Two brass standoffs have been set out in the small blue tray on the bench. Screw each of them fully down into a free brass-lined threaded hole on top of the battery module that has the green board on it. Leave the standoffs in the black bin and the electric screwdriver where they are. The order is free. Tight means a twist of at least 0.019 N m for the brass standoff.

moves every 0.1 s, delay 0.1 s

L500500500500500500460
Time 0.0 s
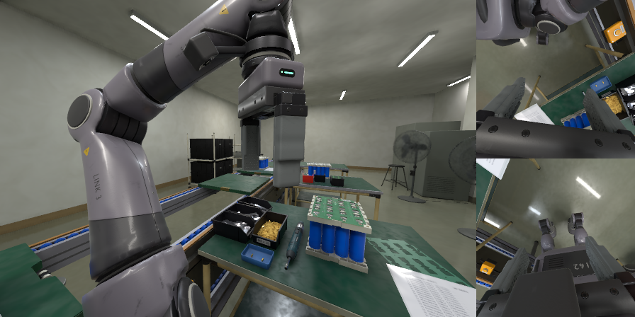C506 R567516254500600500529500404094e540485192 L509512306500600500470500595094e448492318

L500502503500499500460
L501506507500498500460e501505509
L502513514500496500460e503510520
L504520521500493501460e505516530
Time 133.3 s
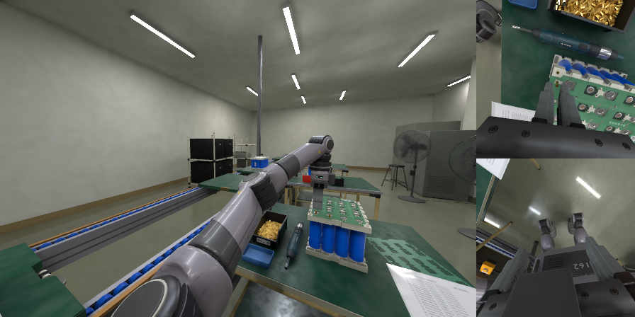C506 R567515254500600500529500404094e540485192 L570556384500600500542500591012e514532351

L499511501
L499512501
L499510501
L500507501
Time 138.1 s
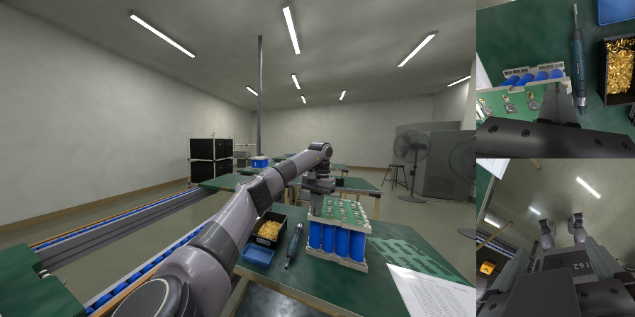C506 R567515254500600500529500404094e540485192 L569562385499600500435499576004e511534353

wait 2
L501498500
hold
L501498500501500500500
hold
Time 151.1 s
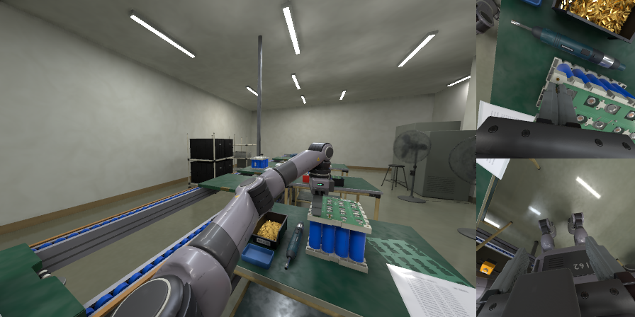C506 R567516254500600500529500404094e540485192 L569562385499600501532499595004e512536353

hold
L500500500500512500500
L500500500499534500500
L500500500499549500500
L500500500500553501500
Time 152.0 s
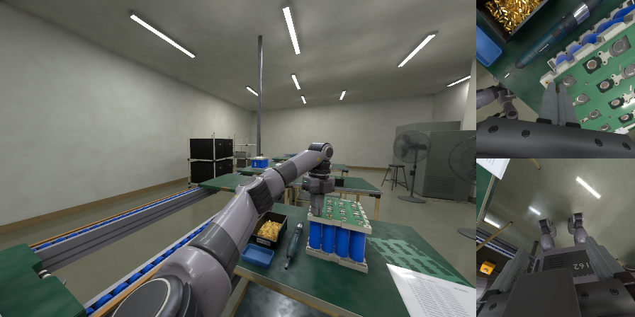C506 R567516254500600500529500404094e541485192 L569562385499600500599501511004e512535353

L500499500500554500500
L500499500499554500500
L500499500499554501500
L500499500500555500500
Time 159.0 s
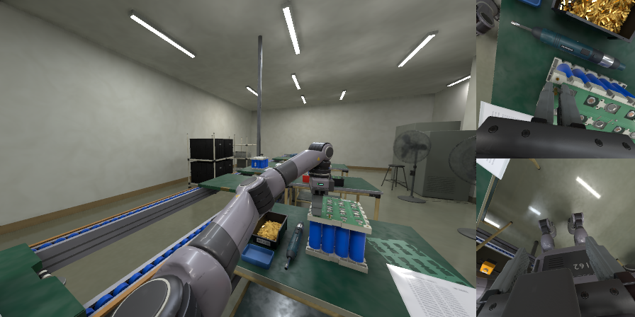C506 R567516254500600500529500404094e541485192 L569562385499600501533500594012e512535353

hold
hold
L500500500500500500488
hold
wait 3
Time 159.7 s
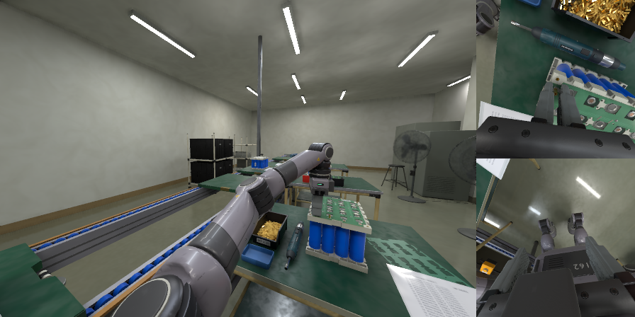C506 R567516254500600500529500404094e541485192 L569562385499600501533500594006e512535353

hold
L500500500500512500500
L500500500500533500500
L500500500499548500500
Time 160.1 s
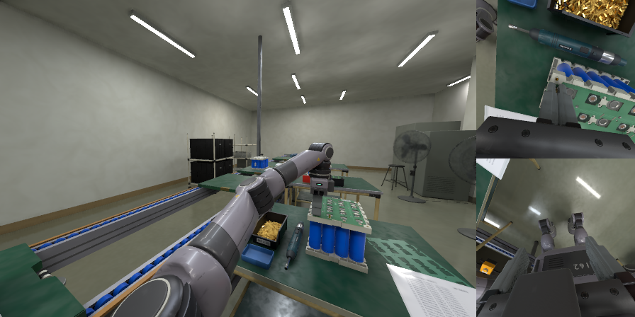C506 R567516254500600500529500404094e541485192 L569562385499600501546500589004e512535353

L500500500499553500500
L500500500499554500500
L500500500500554500500
L500500500500554500500
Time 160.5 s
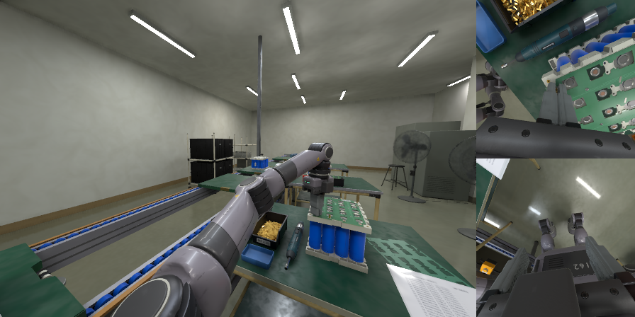C506 R567516254500600500529500404094e541485192 L569562385499600500595501531004e512535353

L500500500499554500500
L500500500499554501500
L500500500500555501500
L500500500500555500500
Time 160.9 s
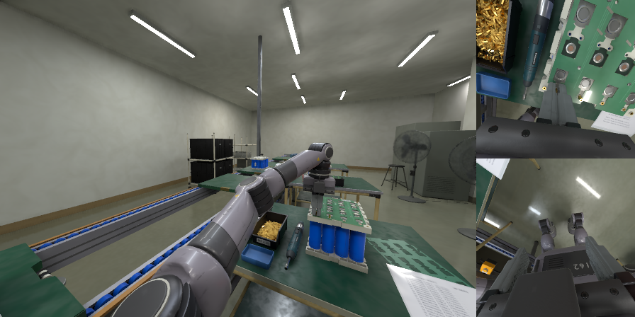C506 R567516254500600500529500404094e541485191 L569562385499600501588501453004e512535353

L500500500499554500500
L500500500499554500500
L500500500499554500500
L500500500499554500500
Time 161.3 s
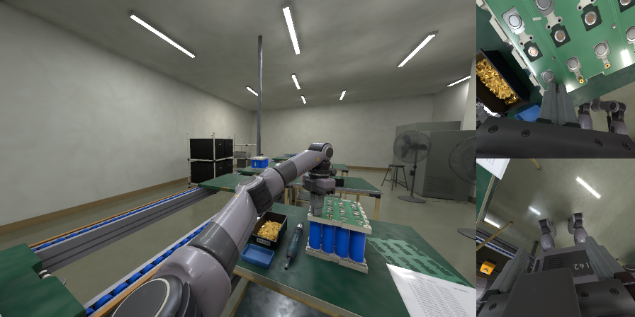C506 R567516254500600500529500404094e541485191 L569562385499600501536501407004e511535353

L500499500499554500500
L500499500499554500500
L500499500500554500500
L500499500500554500500
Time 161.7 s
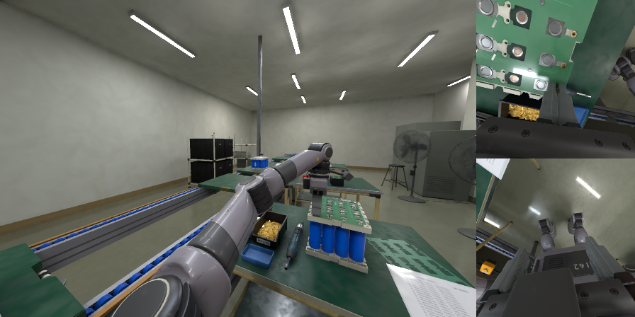C506 R567516254500600500529500404094e540485191 L569562385499600500450500414004e511535353

L500499500499554501500
L500499500499554501500
L500499500500554500500
L500499500500554500500
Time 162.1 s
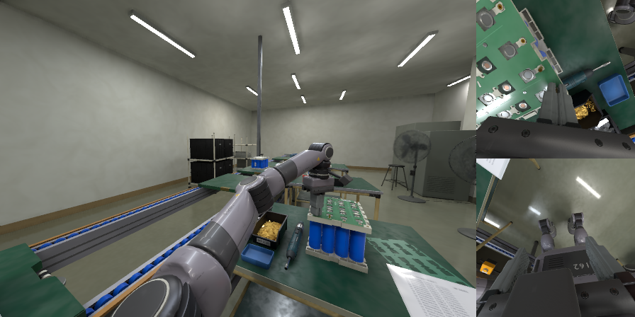C506 R567516254500600500529500404094e540485191 L569562385499600501403499476004e512535353

L500499500499555500500
L500499499499554500500
L500499500499554500500
L500499500500542501500
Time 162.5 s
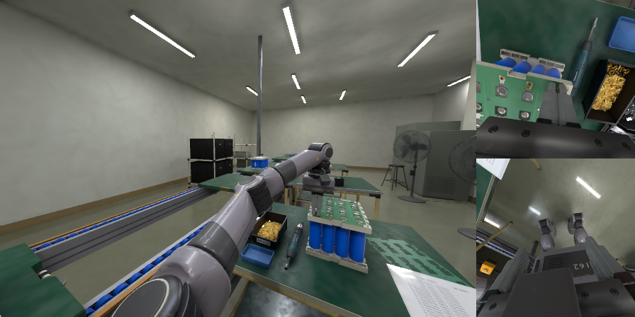C506 R567516254500600500529500404094e541485191 L569562385500600501416499554004e511535353

L500499500500521501500
L500499500500506500500
hold
hold
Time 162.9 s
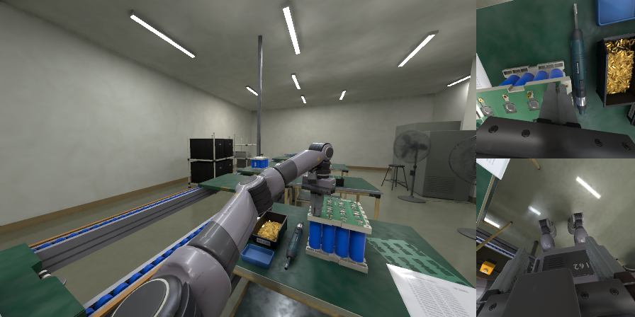C506 R567516254500600500529500404094e540485191 L569562385499600500434499576004e511534353

hold
hold
hold
L500498500
hold
hold
L500498500500500500510
L500498500500500500508
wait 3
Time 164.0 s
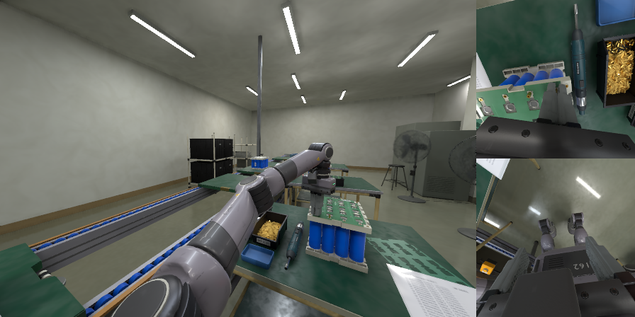C506 R567516254500600500529500404094e540485191 L569562385499600500434499575009e512534352

hold
L500501500501488500500
L500501500501467500500
L500501500500451500500e498497499
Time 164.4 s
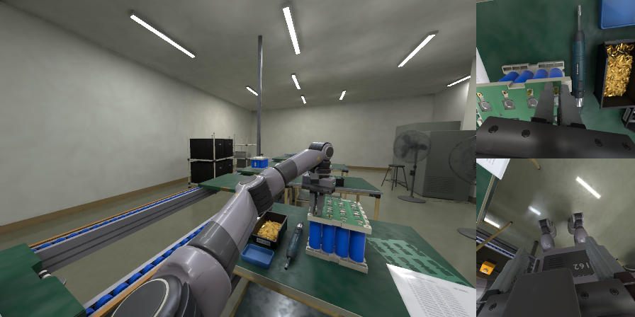C506 R567516254500600500529500404094e541485192 L569562385499600501425499566012e511534353

L500500500500446500500
L500499500501446500500
L500500499501446500500
L500501500501446500500
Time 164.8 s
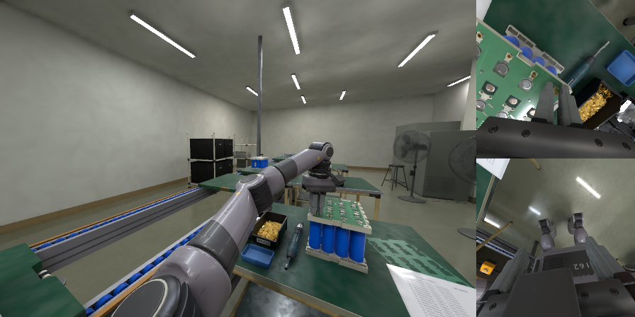C506 R567516254500600500529500404094e541485192 L569562385499600501400499503012e511533352

L499501500501446500500
L500500500501446499500
L500500500501446499500
L500500500500446499500
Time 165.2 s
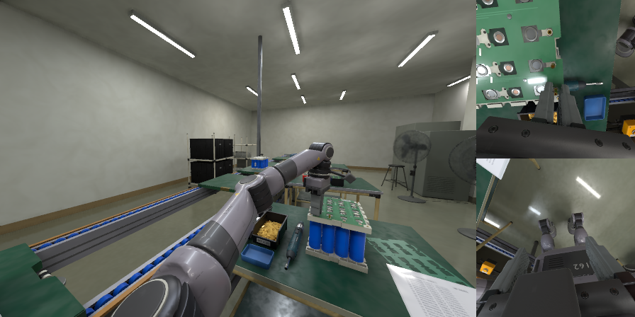C506 R567516254500600500529500404094e541485191 L569562385499600501428500430012e511534353

L500500500500446500500
L500500500501446500500
L500500500501445500500
L500500500501445500500
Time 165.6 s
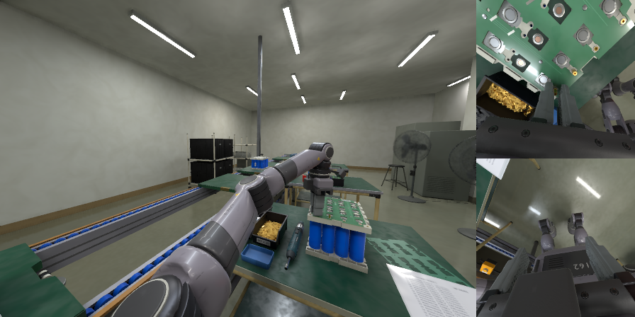C506 R567516254500600500529500404094e541485191 L569562385499600501501501400012e511534353

L500500500501446500500
L500500500501446500500
L500500500501446499500
L500500500501446499500
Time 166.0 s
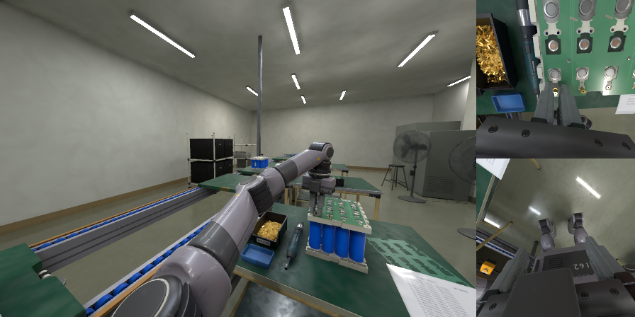C506 R567516254500600500529500404094e541485191 L569562385499600501580502439012e512535353

L500500500500446500500
L500500500500446500500
L500500500501446500500
L499500500501446500500
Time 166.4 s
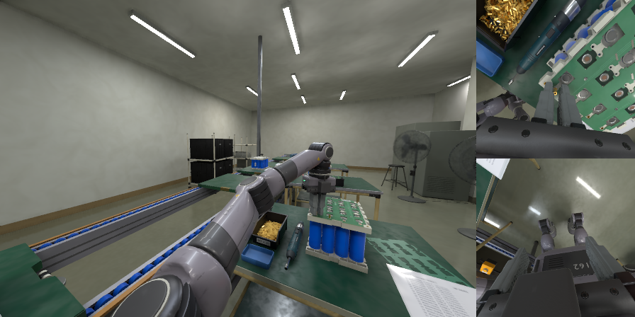C506 R567516254500600500529500404094e541485191 L569562385499600501599501515012e512535353

L500500500501446500500
L500500500501446500500
L500500500500446500500
L500500500500458500500
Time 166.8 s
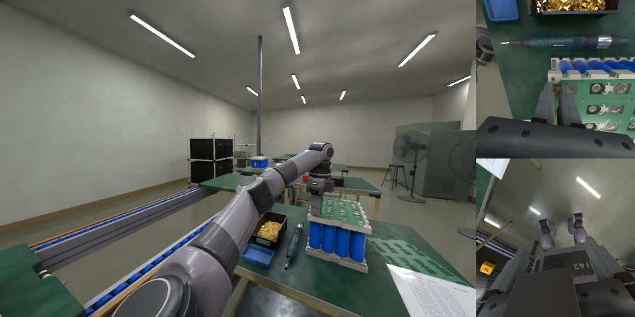C506 R567516254500600500529500404094e541485191 L569562385499600501558500582012e512535353

L500500500500479500500
hold
hold
hold
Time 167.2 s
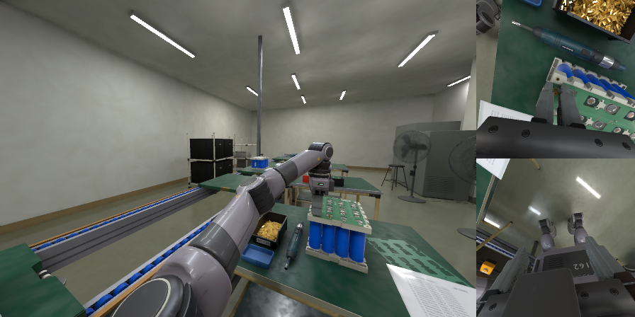C506 R567516254500600500529500404094e541485191 L569562385499600500532500595012e512536353

hold
hold
L500501500
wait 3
L500500500500500500488
hold
hold
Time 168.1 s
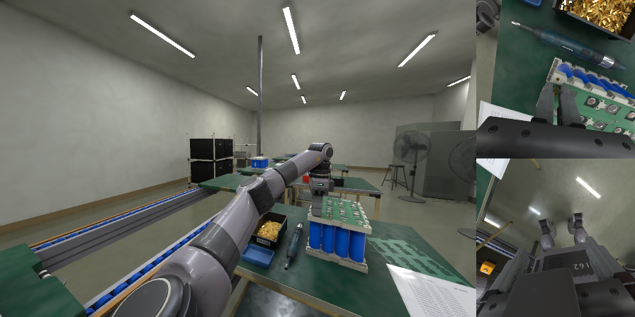C506 R567516254500600500529500404094e541485191 L569562385499600500532500595012e512536353

hold
hold
hold
L500500500500512500500
L500500500500533500500
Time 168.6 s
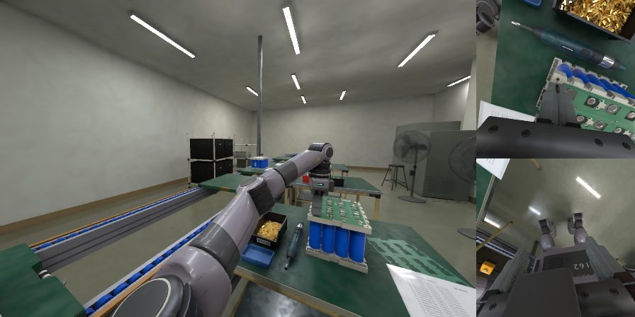C506 R567516254500600500529500404094e541485191 L569562385499600500532500595004e512536353

L500500500500548500500
L500500500499553500500
L500500500499554500500
L500500500499555500500
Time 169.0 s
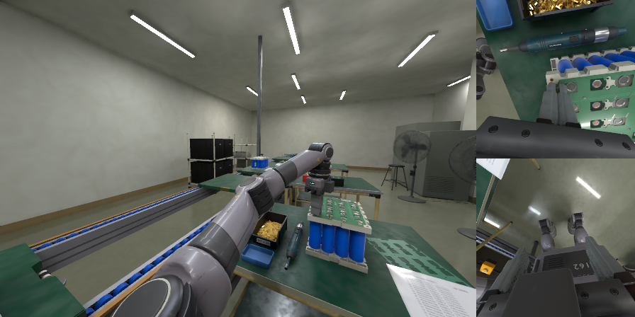C506 R567516254500600500529500404094e541485191 L569562385499600501581500558004e512536353

L500500500499555500500
L500500500499554500500
L500500500500554500500
L500500500500554500500
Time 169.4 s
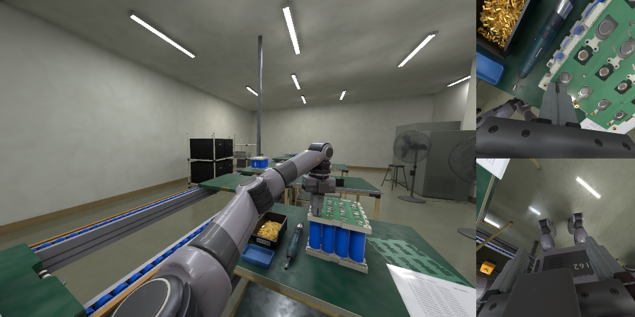C506 R567516254500600500529500404094e541485192 L569562385499600500600501492004e512535353

L500500500499554500500
L500500500499554501500
L500500500499554501500
L500500500499554500500
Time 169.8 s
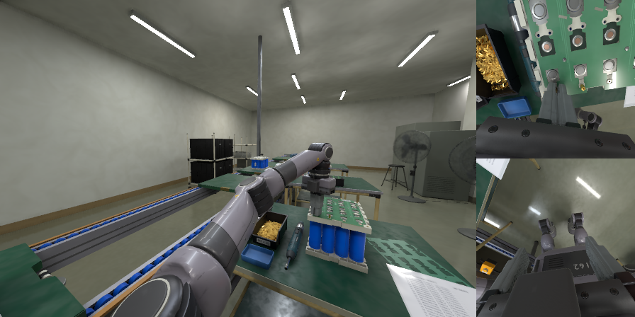C506 R567516254500600500529500404094e541485191 L569562385499600501563501422004e512535353

L500500500499555500500
L500500500500555500500
L500500500499554500500
L500500500499554500500
